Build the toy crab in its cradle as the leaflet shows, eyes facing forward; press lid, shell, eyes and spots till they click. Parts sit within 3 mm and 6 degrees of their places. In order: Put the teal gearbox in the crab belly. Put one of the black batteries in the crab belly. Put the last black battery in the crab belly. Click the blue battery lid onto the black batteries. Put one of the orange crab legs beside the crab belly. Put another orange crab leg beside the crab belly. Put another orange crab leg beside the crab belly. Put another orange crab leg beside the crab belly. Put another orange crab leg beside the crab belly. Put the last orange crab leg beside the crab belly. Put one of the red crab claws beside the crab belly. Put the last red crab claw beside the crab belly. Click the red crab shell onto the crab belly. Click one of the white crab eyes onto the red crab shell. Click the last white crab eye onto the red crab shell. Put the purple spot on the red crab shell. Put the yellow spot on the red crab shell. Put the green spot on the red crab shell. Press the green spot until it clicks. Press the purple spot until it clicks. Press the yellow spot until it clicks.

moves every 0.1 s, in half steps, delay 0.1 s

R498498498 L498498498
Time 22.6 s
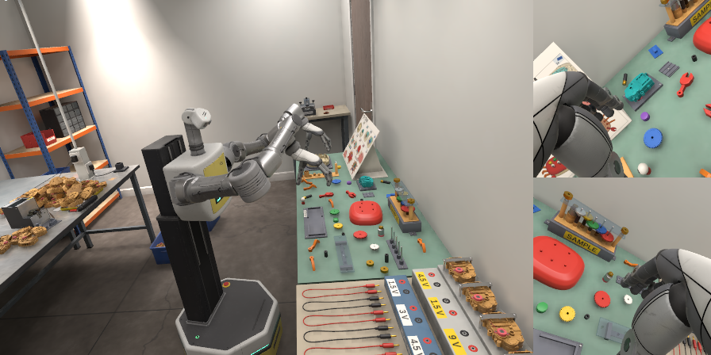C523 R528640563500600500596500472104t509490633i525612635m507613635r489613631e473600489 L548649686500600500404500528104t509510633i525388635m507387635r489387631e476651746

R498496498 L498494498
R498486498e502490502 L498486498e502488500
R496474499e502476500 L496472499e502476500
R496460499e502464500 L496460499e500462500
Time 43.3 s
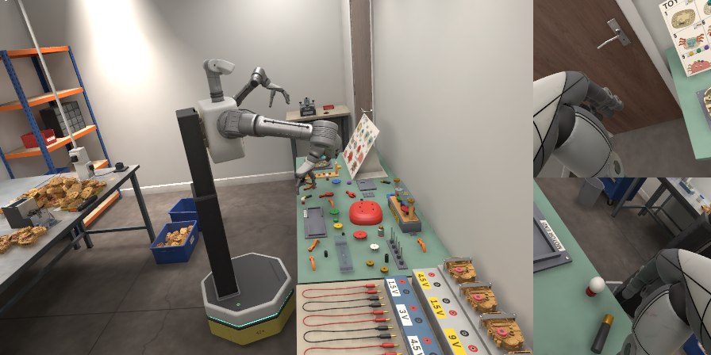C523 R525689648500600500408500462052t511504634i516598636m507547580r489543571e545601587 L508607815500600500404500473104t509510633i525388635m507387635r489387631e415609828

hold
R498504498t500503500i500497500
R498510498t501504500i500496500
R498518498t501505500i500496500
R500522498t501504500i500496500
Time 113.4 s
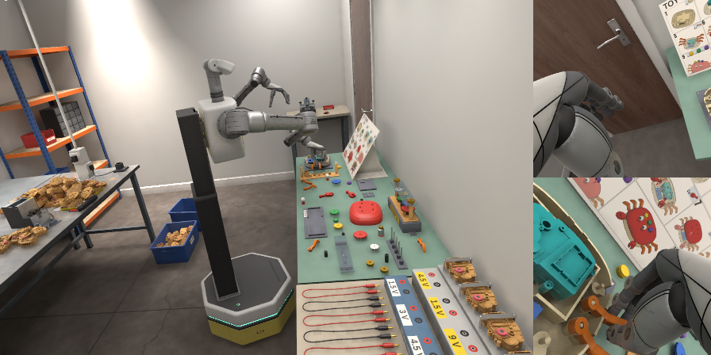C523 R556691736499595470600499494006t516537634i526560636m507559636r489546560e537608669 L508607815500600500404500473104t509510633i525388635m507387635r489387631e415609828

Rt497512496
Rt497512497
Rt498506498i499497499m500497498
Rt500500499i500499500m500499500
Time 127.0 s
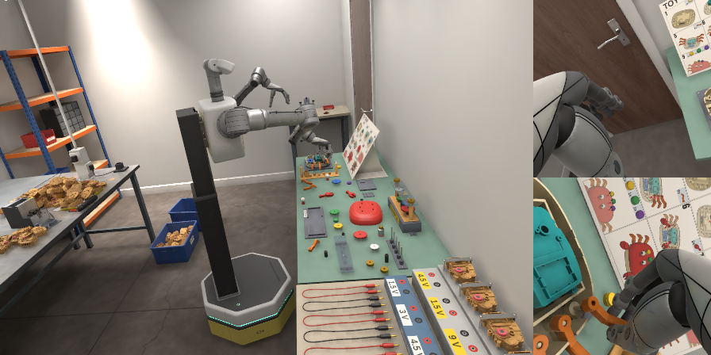C523 R566685737512590457597499525006t516537634i526559636m506559636r489546560e538601670 L508607815500600500404500473104t509510633i525388635m507387635r489387631e415609828

R497506496502498500500t499517494
R500506498t499517494
R502504498t499517494
R497504494504500501500t499517494
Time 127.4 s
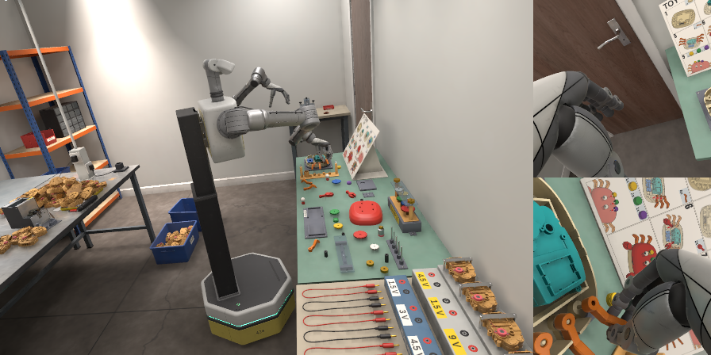C523 R566687737512590458597499526006t516537634i526559636m506559636r489546560e538602670 L508607815500600500404500473104t509510633i525388635m507387635r489387631e415609828

R495504493509500503500t499517494
R496506490512500502500t499517494
R501508492512500502500t499517494
R501508494513500504500t499517494
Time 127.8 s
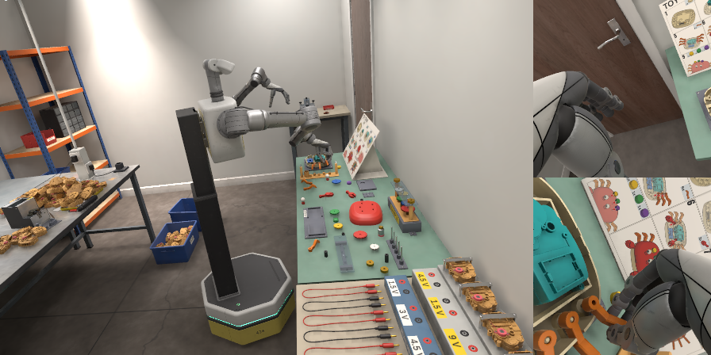C523 R566688736511592462597499526006t516537634i526559636m506559636r489546560e540602666 L508607815500600500404500473104t509510633i525388635m507387635r489387631e415609828

R499510494513500504500t499517494
R499510494511500502500t499517494
R499508496508500501500t499517494
Rt499517494
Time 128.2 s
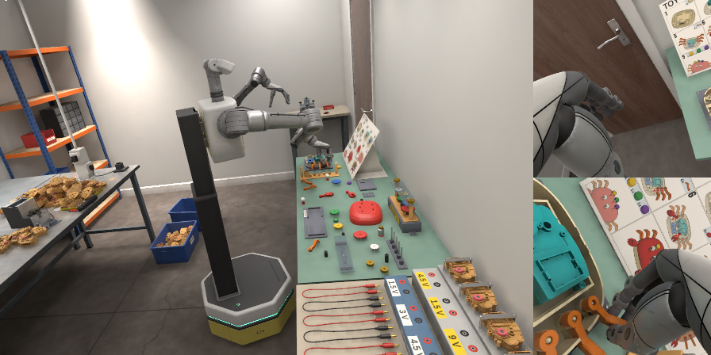C523 R566691736509595471597499526006t516537634i526559636m506559636r489546560e542605661 L508607815500600500404500473104t509510633i525388635m507387635r489387631e415609828

Rt499517494
Rt499517494
Rt498517494
Rt498517494
Rt498517494 Lr500503500
Rt498517494 Lr499526500
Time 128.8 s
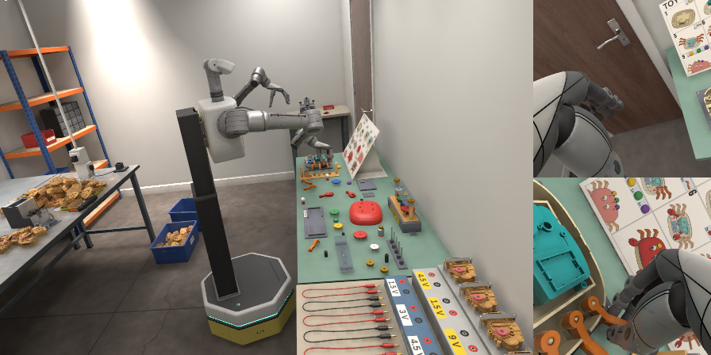C523 R566691736509596472597499526006t516537634i526559636m506559636r489546560e542605661 L508607815500600500404500473104t509510633i525388635m507387635r489387631e415609828

Rt498517494 Li501500500r499558481
Rt498517494 Lr500562454
Rt498517494 Lr501538446
Rt498517494 Lr502512464
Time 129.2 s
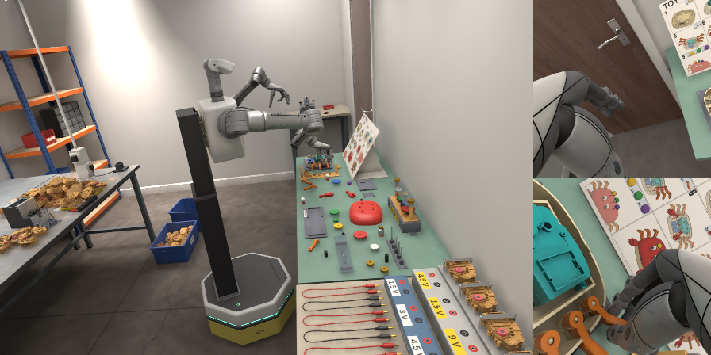C523 R566691736509596472597499526006t516537634i526559636m506559636r489546560e542605661 L508607815500600500404500473104t509510633i526388635m507387635r488453599e415609828

Rt498517494 Lr501502487
Rt498517494 Lr501500494
Rt498512496i498494498m500495498
Rt499503499i500498499m500498499
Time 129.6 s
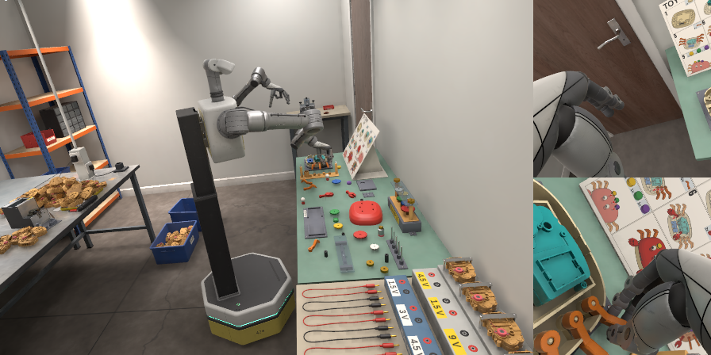C523 R566691736509596472597499526006t516537634i526559636m506559636r489546560e542605661 L508607815500600500404500473104t509510633i526388635m507387635r489457574e415609828

R499500496t500499500i500501500m500501500 Lr500500499
R499498496
Ri500501500m500501500
R498494498t500499500i500501500m500501500
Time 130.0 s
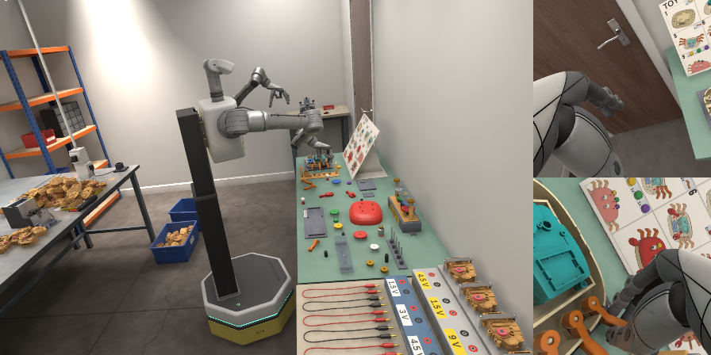C523 R566691736509596472597499526009t516535634i526561636m506560636r489546560e542605661 L508607815500600500404500473104t509510633i526388635m507387635r490457572e415609828

R498490498t500497500i500504500m500503500
R500480498t499493500i500509500m500509500r500499504
R499466496t499495500i500508500r500499506
R500448488500502500500t500498500r500499506e511464494
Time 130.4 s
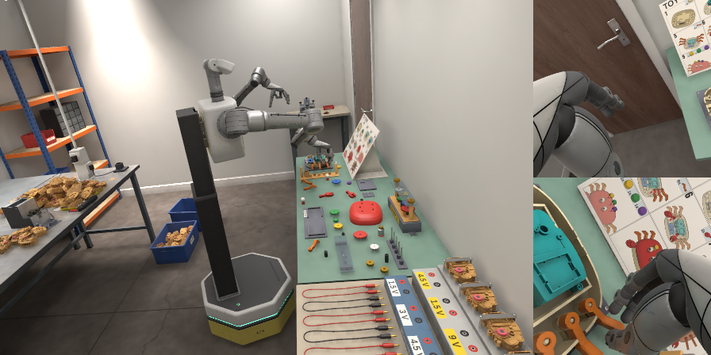C523 R566688736509596472597499526020t515531634i526567636m507566636r489545563e542604661 L508607815500600500404500473104t509510633i526388635m507387635r490457572e415609828

R500432474500504500500t500501500m500502499r500499506e519452477
R501412441502508502500t500502500r500499505e530440447
R503400406504512501500e537432415
R505400378504516501500r500499502e535428391
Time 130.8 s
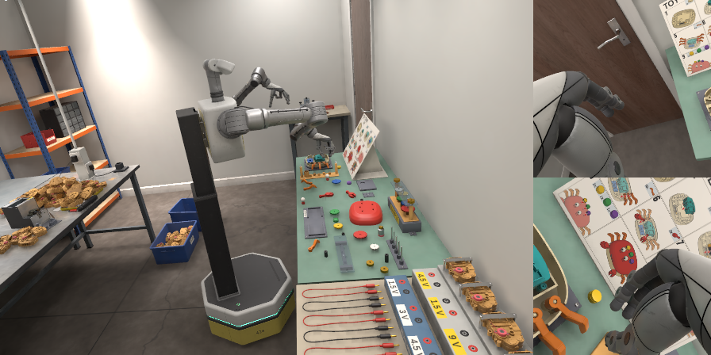C523 R567671726508596474598498521023t515531634i526570636m507570635r489544570e549590649 L508607815500600500404500473104t509510633i526388635m507387635r490457572e415608828

R504416360505520503500e529440376
R504442356503522504500
R503472354502522502500
R502488356502520502500e500486372
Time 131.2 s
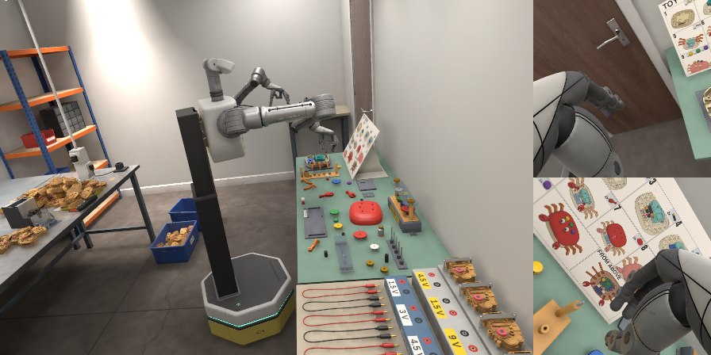C523 R567659701504597476600499509023t515531634i526570636m507570635r489543571e553582629 L508607814500600500404500473104t509510633i526388635m507387635r490457572e415609828

R499498354504520501500e490488372
R497500355504520501500e480488376
R495500353502522502500
R493500353502522502500
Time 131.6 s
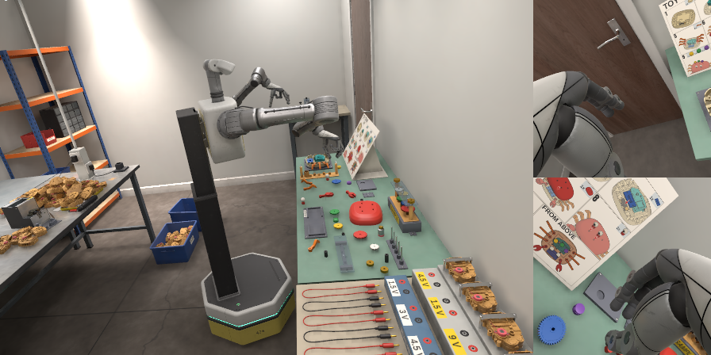C523 R567658668500598480600499493023t515531634i526570636m507570635r489543571e549579595 L508607815500600500404500473104t509510633i526388635m507387635r490457572e415609828

R489502356504520501500e451488372
R487500356504520499500e442482376
R485500357504520499500e431482381
R481500357504520499500
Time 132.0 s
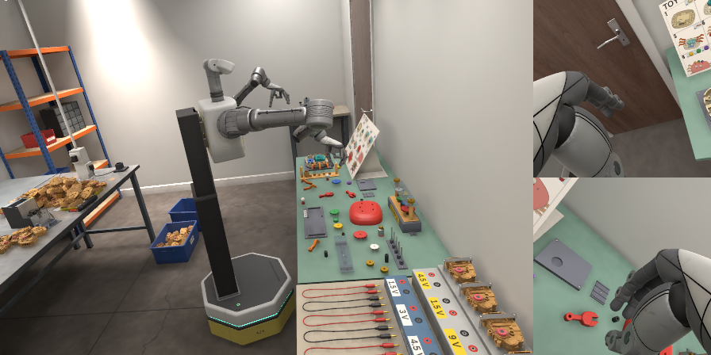C523 R565658639497599484598499479023t515531634i526570636m507570635r489543571e537576569 L508607815500600500404500473104t509510633i526388635m507387635r490457572e415609828

R480500357504520499500
R476500358504520499500
R474500358504520499500
R470500359504520499500e391452424
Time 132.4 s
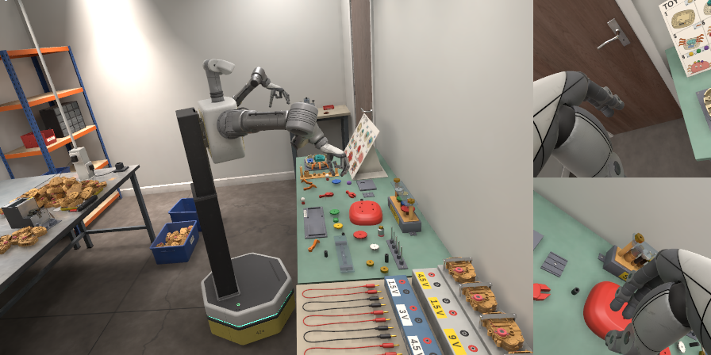C523 R561659611496599488594500466023t515531634i526570636m507570635r489543571e516572547 L508607814500600500404500473104t509510633i526388635m507387635r490457572e415609828

R468498361504520497500e389444439
R466498364504520497500e381454442
R462500362504522497500e379466450
R457500359504522499500
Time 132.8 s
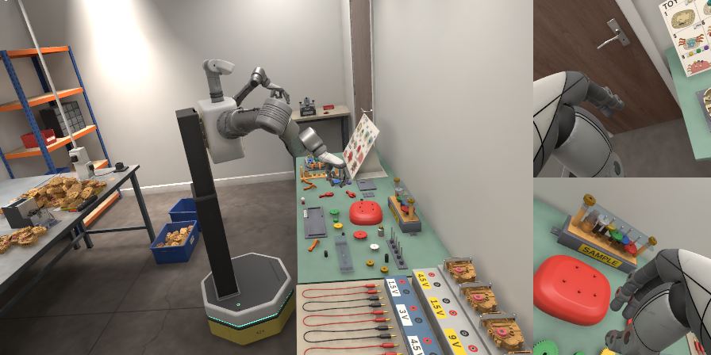C523 R554659582496600492588500452023t515531634i526570636m507570635r489543571e491562534 L508607815500600500404500473104t509510633i526388635m507387635r490457572e415609828

R458498361506520497500
R456498361504520497500
R454500362504520497500
R452500364504520497500
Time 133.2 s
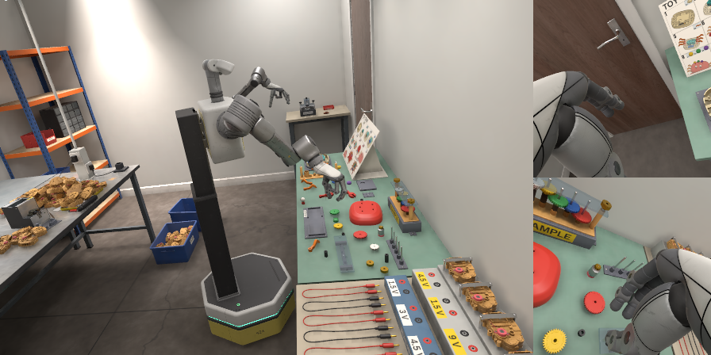C523 R545659554496600496580500440023t515531634i526570636m507570635r489543571e467555530 L508607814500600500404500473104t509510633i526388635m507387635r490457572e415609828

R450498362503520495500
R448498362503520495500e422480506
R449498366503520495500e434488506
R453498380504518497500
